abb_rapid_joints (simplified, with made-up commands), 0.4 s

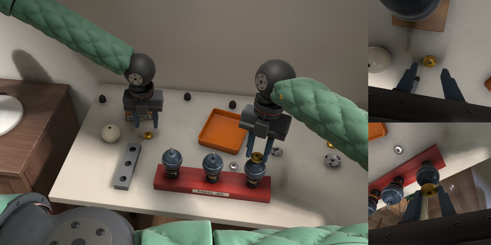R joints 85 75 -93 122 -83 92 -125, 566 -415 159, -26 4 -97, -15 -99 0, 31. L joints 103 15 -125 104 96 -57 97, 688 -66 58, 0 0 -100, 23 -97 0, 46. Torso joints 712. Base. Camera -78 -430 913, 67 21 -71, 28 -96 -2
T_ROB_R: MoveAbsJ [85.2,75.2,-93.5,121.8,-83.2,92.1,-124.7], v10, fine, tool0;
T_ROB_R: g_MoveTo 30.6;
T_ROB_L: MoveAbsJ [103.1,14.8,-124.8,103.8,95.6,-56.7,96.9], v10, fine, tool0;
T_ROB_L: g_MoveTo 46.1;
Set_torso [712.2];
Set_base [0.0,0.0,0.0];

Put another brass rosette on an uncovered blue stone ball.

T_ROB_R: MoveAbsJ [84.9,75.2,-93.6,121.7,-83.5,91.8,-124.7], v10, fine, tool0;
T_ROB_R: g_MoveTo 21.3;
